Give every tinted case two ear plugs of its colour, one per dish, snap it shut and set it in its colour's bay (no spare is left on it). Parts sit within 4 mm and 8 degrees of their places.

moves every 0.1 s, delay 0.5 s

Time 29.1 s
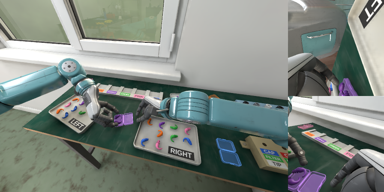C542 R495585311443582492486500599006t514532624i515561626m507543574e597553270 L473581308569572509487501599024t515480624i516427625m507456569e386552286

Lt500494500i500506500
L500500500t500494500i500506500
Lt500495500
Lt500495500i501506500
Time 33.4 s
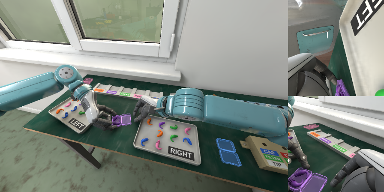C542 R493585312444582488480500598005t514532625i515561626m507543574e595553271 L471587308568572513480501598030t515485624i515424625m507456569e383553282

Li500499500
hold
L500501500i500499500m500500502
Lt500496500i500503500m499501504
L500501500t500494500i500505500
Li500505500m500500502
Lt501498500i501502500
Lt501494499i501506499m500500498
Lm500500497
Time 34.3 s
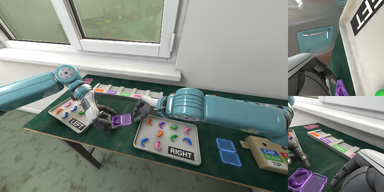C542 R493585312444582488480500598005t514532625i515561626m507543574e595553271 L471587308568572513480501598033t515487624i515422625m507456570e383553282

Lt501493499m500500497
Lm500500497
Lm500500497
Lm500500497
hold
L500499500m500500497
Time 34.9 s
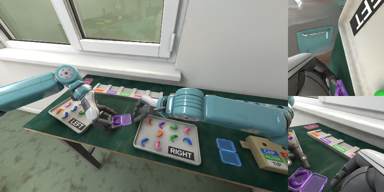C542 R493585312444582488480500598005t514532625i515561626m507543574e595553271 L471587308568572513480501598030t514485624i515424625m506457573e383553282

R499500501500501500500 L500492500
R498501501 L500484500
R496501499 L500481500
R494500498 L500483500
R490500498 L500489500
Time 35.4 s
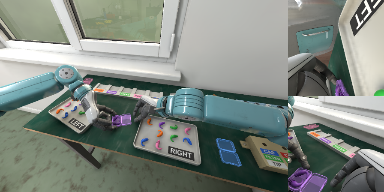C542 R493585312444582488480500598005t514532625i515561626m507543574e595553271 L471587308568572513480501598030t514485624i515424625m506456568e383553282

R488500498 L500497500
R492498499 L500509500
R499496500 L500517500
R500496500 L500517500
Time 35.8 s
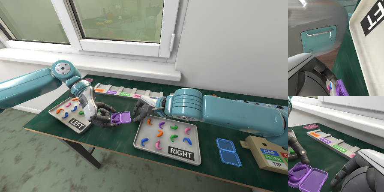C542 R492586312444582489481500598005t514532625i515561626m507543574e594554271 L471582308568572513480501598029t515485624i515424625m506456566e383552282

R496495499 L500514500
R492490498 L500509500e500499500
R489486498 L500505500
R484486497 L500502500
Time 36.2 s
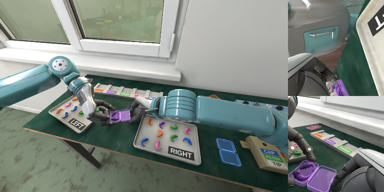C542 R488586311444582489481500598005t514532625i515561626m507543574e591554273 L471579308568572513480501598029t515485624i515424625m506457566e383552282

R480489496
R479495496e482494508
R480500496
R483505497
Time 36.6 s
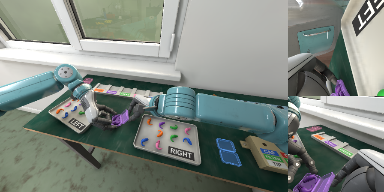C542 R487583311444582489481500598005t514532625i515561626m507543574e589553274 L471586307568572513480501598029t515485624i515424625m506457566e383553282

R487508497
R492506498
hold
hold
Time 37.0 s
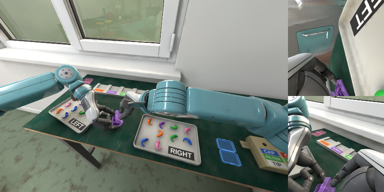C542 R480578310444582489481500598005t514532625i515561626m507543574e582550277 L471587308568572513480501598029t515485624i515424625m506457566e383553282

hold
R499505500
R498510500
R498512499
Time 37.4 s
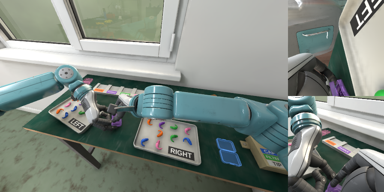C542 R473580308444582489481500598005t514532625i515561626m507543574e577551278 L471587307568572513480501598029t515485624i515424625m506457566e383553282

R498515499t499499499
R498513499t498499499i500501500
hold
Rt496499500i499503500
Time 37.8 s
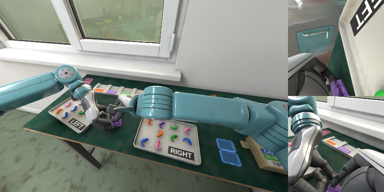C542 R473581308444582489481500598005t515532625i515561626m507543574e577552279 L471587307568572513480501598029t515485624i515424625m506457566e383553282

hold
Ri499501500
R499512499t498503499i500496499m500500499 L500497501
Rt498509497i501490497m500500497 L500494501
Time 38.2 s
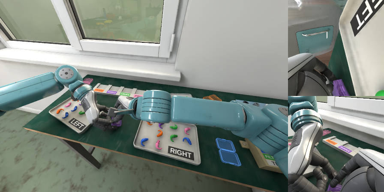C542 R472582309443581490481499598004t518532624i516560625m507543574e577554279 L471587308568572513480500598030t515485624i516424625m506457566e383553282

Rt499515495i502485495 L500493500
R500509499m500500497 L500494500
R504495500t498507498i501495498m500500497
R508481500t497505499i500497499e506483501
R514474498501497498500t498496501i500505501m499500500
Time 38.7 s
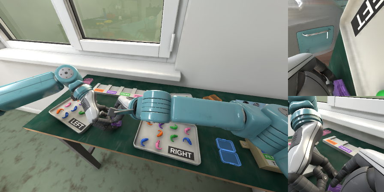C542 R472583309443581490481499598002t518534623i516558624m507543573e577554278 L471586308568572513480501598030t516485624i516424625m506457566e383553282

R521477494501493496500t497481503i498521504m500500502 L499498501
R532483490502489494500t498470503i498530503m500501504 L499490504500498500500
R542486487502485492500t499474502i499526502 L499481508500495500500
R550490483503482491500t500485500m500500502 L497477516500489500500
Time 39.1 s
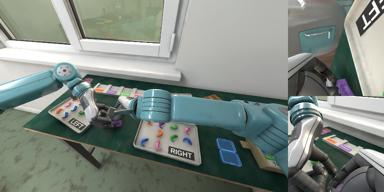C542 R473581308444582489481500598000t518540622i517551622m507543569e577553278 L472584307568572513480501598029t516485624i515424625m506457566e383552282

R554492482504481491500m500500502 L495479524500483500500
R556495481505480491500e543490471 L494484531500479500500
R556496481506479491500e540492468 L494489534500477500500
R556498480506479491500e538497465 L493492535500476500500
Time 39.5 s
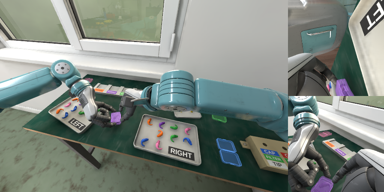C542 R484572305451586485469499595026t515519625i515576626m507544572e585545276 L471581309568572515478501598029t515485624i515424625m506457566e383552282

R556499480507480491500 L493495536500476500500
R557500480508480492500 L494498536500476500500
R557502480508480492500 L494500536500476500500
R557503479508480493500 L494502536501476500500e500496501
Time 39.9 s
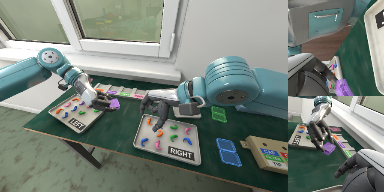C542 R508570297468592480444499583040t515510625i516584626m507544574e604540266 L469573320562572531454501589029t515485624i515424625m506457566e381549281

R556504479508479494500 L495504536501476500500
R555505480508480495500e519502452 L495506535500477500500
R551507481508482496500e515499452 L495508532500479500500
R542510485507486497500 L496511525501483500500
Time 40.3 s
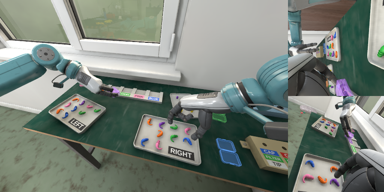C542 R530569289483597483424498566040t515509625i516584626m507544574e619540250 L466571335549572549429501570029t515485624i515424625m506457566e380547280

R530511490505489497500 L497513518501488500500
R516507495 L499509510500494500500
L500503503500498500500
hold
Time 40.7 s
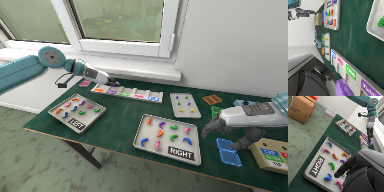C542 R554571281495600493409498541040t515509625i516584626m507544574e629542229 L463573351529572563409501541029t515485624i515424625m506457566e381546281

R500501500500500500500
hold
R500500500
R500502500 L500502500
